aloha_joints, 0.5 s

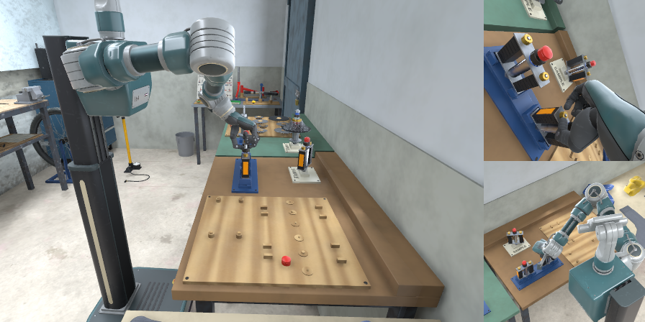R joints 100 15 -117 121 46 -81 89, 455 35 107, 13 -32 -94, 93 38 0, 7, tips 17 31 107, 18 63 107, 7 44 74, -10 40 66, -21 39 59. Torso joints 736. Base. Camera 498 -869 440, -6 92 -38, 100 7 1
[1.753, 0.261, -2.050, 2.118, 0.800, -1.418, 1.546, 0.07, 0.017, 0.031, 0.107, 0.018, 0.063, 0.107, 0.007, 0.044, 0.074, -0.010, 0.040, 0.066, -0.021, 0.039, 0.059, 0.736, 0.000, 0.000, 0.000]

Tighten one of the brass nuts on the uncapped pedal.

[1.752, 0.263, -2.051, 2.117, 0.798, -1.413, 1.542, 0.01, 0.017, 0.033, 0.106, 0.019, 0.056, 0.108, 0.007, 0.044, 0.074, -0.010, 0.040, 0.065, -0.021, 0.039, 0.060, 0.736, 0.000, 0.000, 0.000]
